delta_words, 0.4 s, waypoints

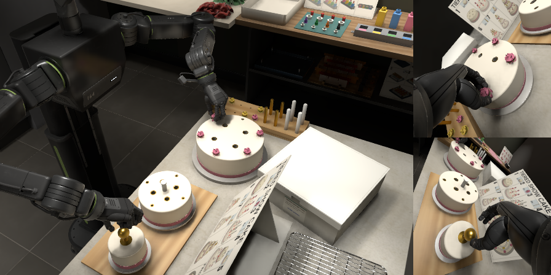R -224 754 522, 0 100 0, 92 0 40, 44, tips 13 11 104, 20 67 105, 5 68 105, -8 34 56, -18 32 50. L 9 791 993, 0 100 0, -62 0 78, 19, tips 13 -22 104, 20 -53 105, 5 -54 105, -8 -36 47, -18 -35 43. Base. Camera 1811, -2 67 74, 100 2 0

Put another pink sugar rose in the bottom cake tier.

Rt500500500m500500500r500500500l500500500 L down 8 close 14t500499500i500501500m500501500r500500500l501501500 B500500500
